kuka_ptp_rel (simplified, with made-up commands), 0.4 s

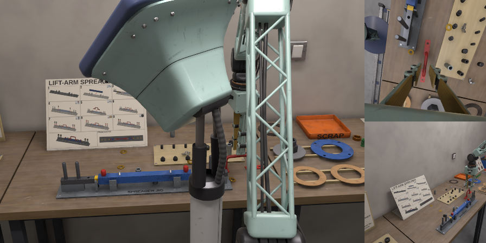R joints 34 28 109 0 43 -102, 610 -391 94, 0 0 -100, 93 -36 1, 30. Torso joints 17. Base. Camera -490 549 869, 77 -48 -42, -53 -85 0

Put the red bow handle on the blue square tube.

PTP_REL {A1 -0.10, A2 1.57, A3 0.74, A4 0.32, A5 -1.74, A6 -0.14}
